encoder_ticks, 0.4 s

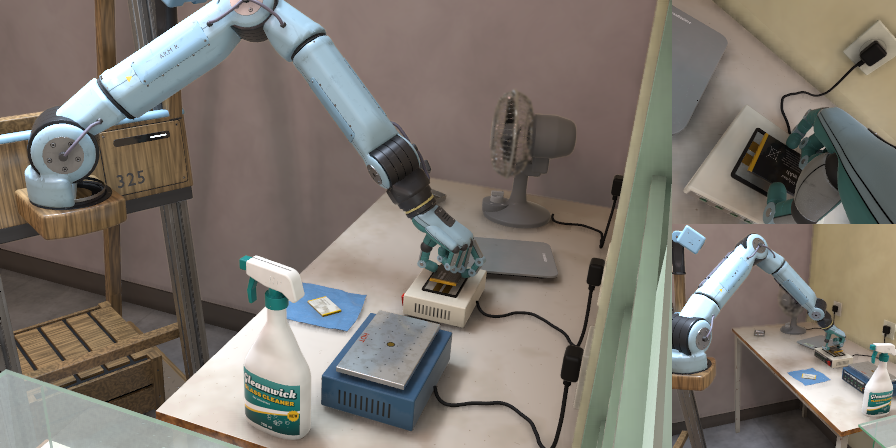R joints -67 51 -34 94 -107 -12 135, 767 433 55, 1 1 -100, 88 47 1, 28, tips 16 18 107, 17 76 108, 6 45 63, -10 42 57, -22 42 52. Torso joints 509. Camera 1583 -497 692, -71 58 -40, 62 78 3
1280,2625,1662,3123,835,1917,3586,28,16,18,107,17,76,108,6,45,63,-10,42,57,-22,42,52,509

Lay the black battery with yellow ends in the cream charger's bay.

1295,2628,1685,3124,852,1933,3562,13,16,23,106,17,70,106,6,45,64,-10,43,56,-21,41,52,509
